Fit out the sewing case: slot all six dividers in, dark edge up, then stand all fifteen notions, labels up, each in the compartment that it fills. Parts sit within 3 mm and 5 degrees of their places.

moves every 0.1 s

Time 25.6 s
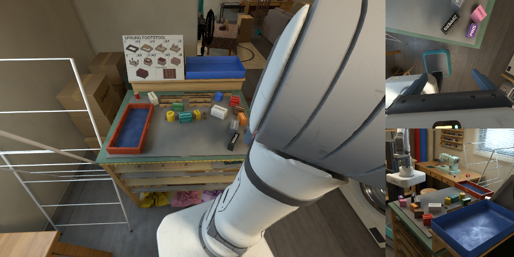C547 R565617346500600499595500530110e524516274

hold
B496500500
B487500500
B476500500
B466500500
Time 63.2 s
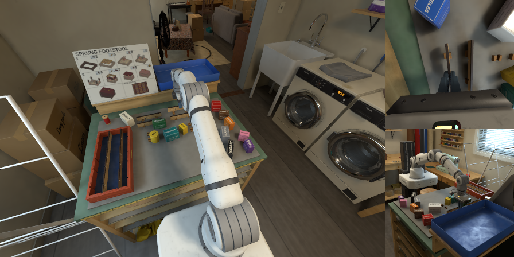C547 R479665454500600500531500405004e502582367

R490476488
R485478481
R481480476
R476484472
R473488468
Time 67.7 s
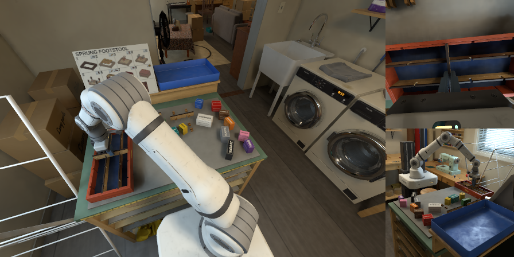C547 R399663359501600500528500404004e462550318

R500506500
R500507500
R500509500
R501510500
R501511500
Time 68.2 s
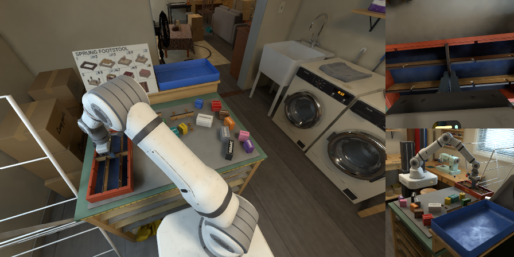C547 R400668359501600500528500404004e461552319

R500509500500500501500
R500507500
hold
hold
R500501500500500500510
hold
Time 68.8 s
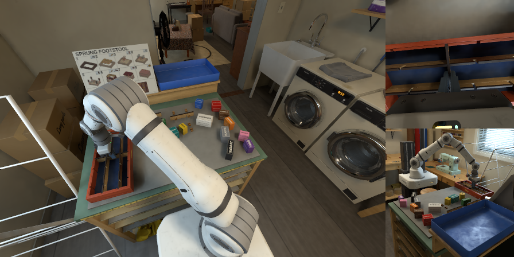C547 R399670359500600500528500404004e460553320

R500500500
hold
hold
hold
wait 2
R500490499
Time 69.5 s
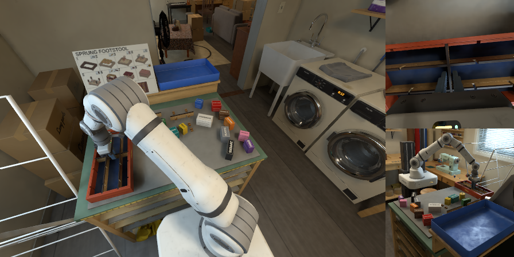C547 R399670359500600500528500404014e460553319

R500480499
R501470500
R502466503
R506469515
R511476528
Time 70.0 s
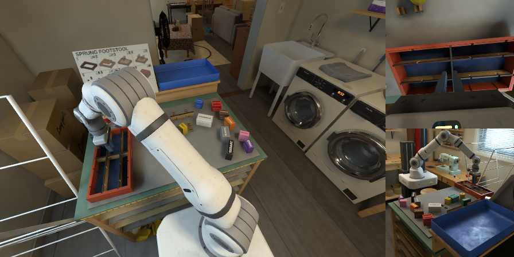C547 R401654364500600500528500404014e466547318

R515485540
R517493546500499500500
R518498549
R519500550
R519500550500499500500
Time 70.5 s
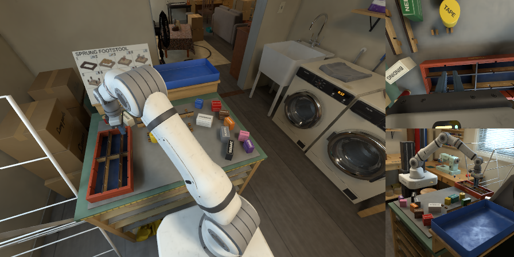C547 R410652388500600500529500404014e470551329

R519500550
R519500550
R519500550501499499500
R519500550
R519500549
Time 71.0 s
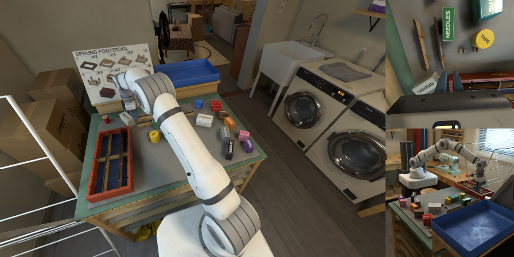C547 R420652415501600500530499405014e474562343

R519501549
R518502548
R516506543500499500500
R513511536
R508512523
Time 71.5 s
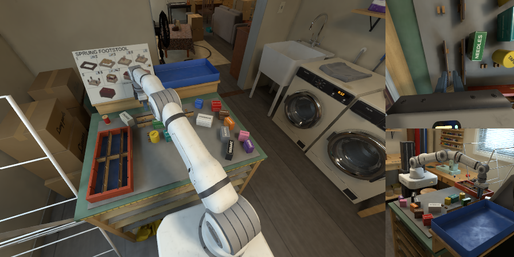C547 R429655437501600499531499405014e476584357

R504511510
R501506502
hold
R500500501
hold
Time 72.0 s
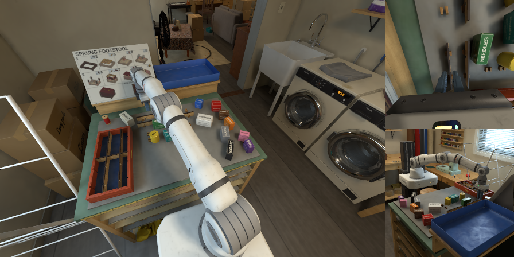C547 R429657439501600500531499405014e476589359

hold
hold
R500510500
R500521500
R500529500
R501530499
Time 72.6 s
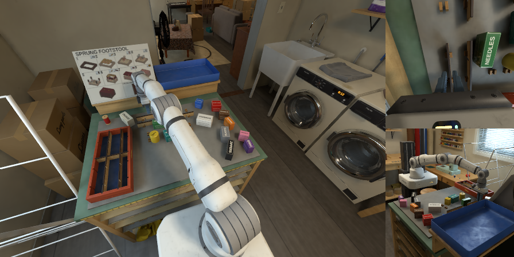C547 R429665439501600500531499405014e476591360

R501524499501500501500
R500516500
R500508500
hold
hold
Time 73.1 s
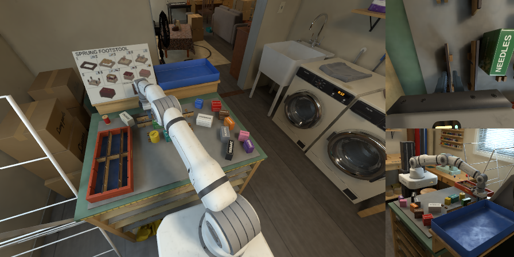C547 R430673439500600500531500405014e476593360

R500499500500500500486
hold
hold
hold
hold
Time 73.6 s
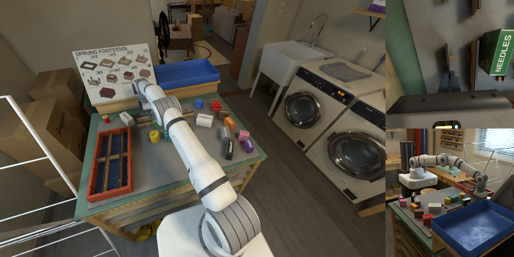C547 R429673439500600500531500405004e476593361

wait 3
R500493500
R500486499
R500481499
R500480499
R498478497
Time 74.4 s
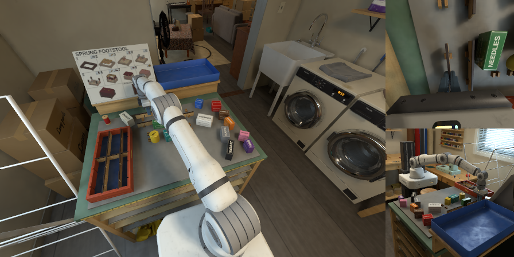C547 R429666439500600500531500405004e476590360

R496478494
R492478488
R488479482
R484482476
R481486471
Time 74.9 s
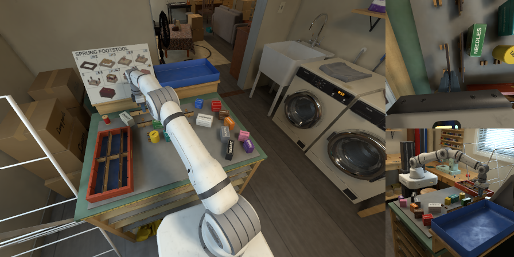C547 R424655431500600501531501405004e475579354

R477490466499501500500
R474493463
R472496460500501500500
R472498458
R471499457500501500500
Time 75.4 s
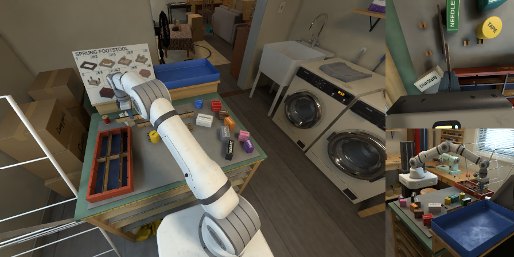C547 R411652411500600501530501405004e469567343

R471500458
R472502459
R473503460500501500500
R475505464
R479507469
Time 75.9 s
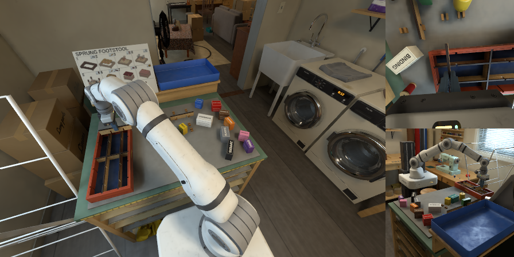C547 R396653390500600501528501404004e462563332

R486509480
R493509490
R498506497
R500503499
hold
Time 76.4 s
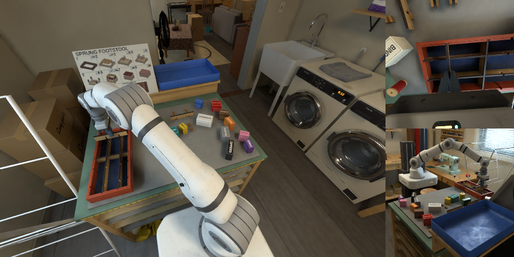C547 R392657384500600501528501404004e459563330

hold
hold
R500504499500501499500
R500508499500501498500
R500508499
R500505500
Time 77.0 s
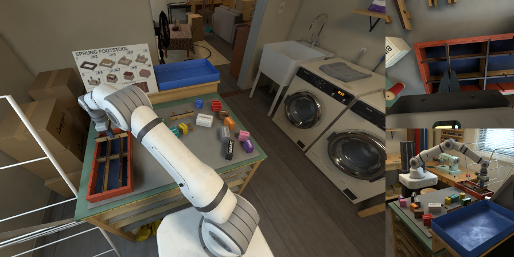C547 R392660384502600500527500404004e458565330

R500502501
R500502502
R500501501
R499501499
R499501499
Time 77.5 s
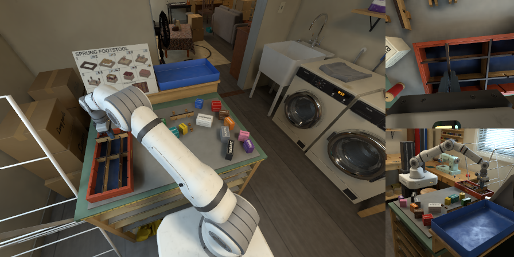C547 R392661384502600500527500404004e458566331

R499502500
R500502500
R501503499500500501500
R501505499500500502500
R501506500
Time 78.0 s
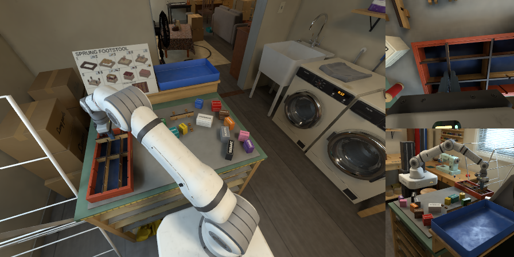C547 R392662384501600501528501404004e458566331

R500506500
R500506500
R500507500
R500509500
R500510500
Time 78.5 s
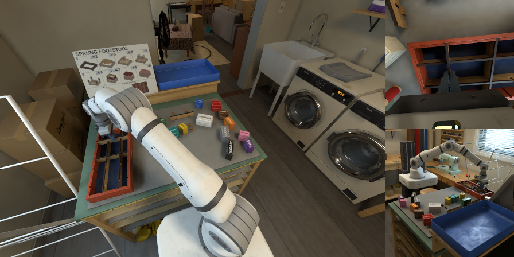C547 R392666385500600500527500404004e457568332

R500510500
R500508500
R500506500
R500504500
hold
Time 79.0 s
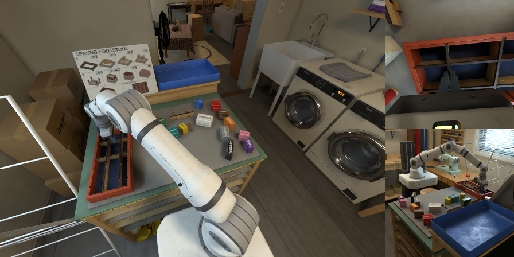C547 R392670385500600501528501404004e456569332

hold
R500502500500500500510
hold
R500501500
hold
hold
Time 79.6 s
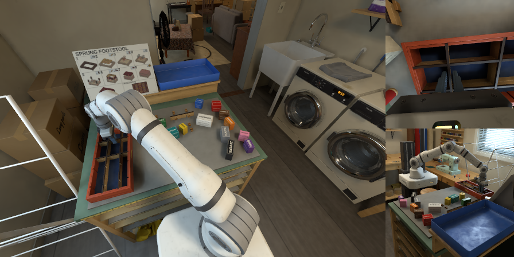C547 R392670385500600501528501404014e457569332

hold
hold
R500490499
R501479500
R503469502
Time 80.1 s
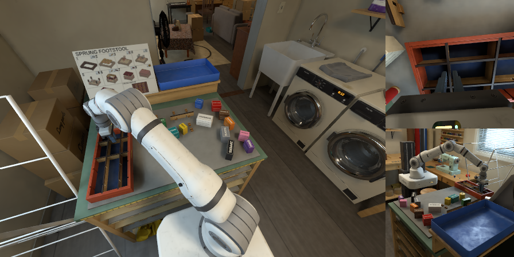C547 R392666384500600501528501404014e458567331

R507466506
R516472516
R526481526499499500503
R534490534
R537496536500499500500
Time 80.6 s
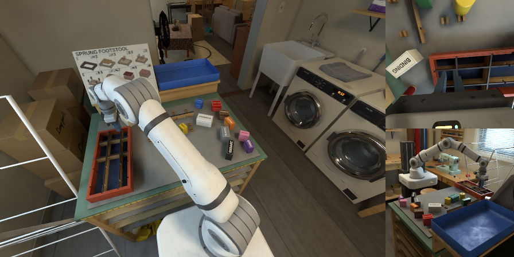C547 R402654395500600500529500404017e465561335

R539499537
R539500538500499500500
R539500538
R538501537500499500500
R535503534
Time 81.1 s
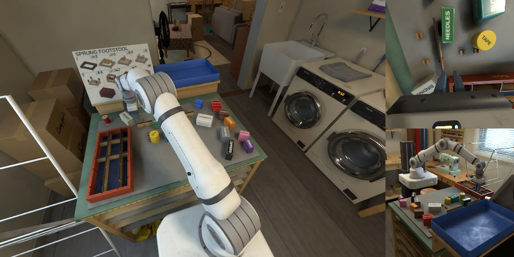C547 R423654414499600500530500405017e475563345

R530506529501499499500
R520508519
R509508510
R503505503500500500500
R501503501
